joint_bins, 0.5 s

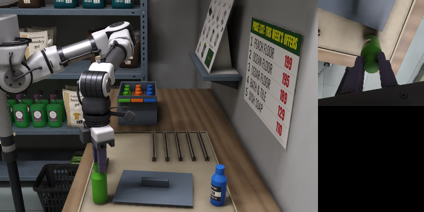R joints -23 107 91 126 -103 -79 -129, 535 -251 124, 0 0 -100, 46 -89 0, 23. Torso joints 646. Base. Camera 668 -1063 587, 3 94 -34, 100 -3 1

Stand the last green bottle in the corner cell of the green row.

121 135 80 116 95 91 135 1 128 128 128 128
